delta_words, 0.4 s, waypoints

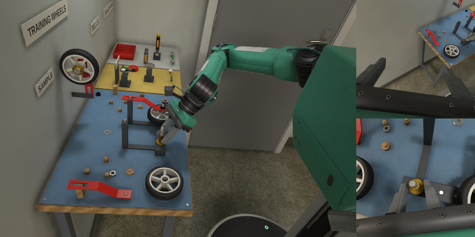R 17 528 584, -51 83 -23, -40 0 91, 31. L 172 205 82, -72 59 37, 56 18 81, 110. Base. Camera 1413, 8 61 79, 99 -13 0

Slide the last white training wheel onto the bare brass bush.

R right 1 up 55 near 11 tipaway 1 ccw 2 tipright 1 open 10 L right 0 B500500500
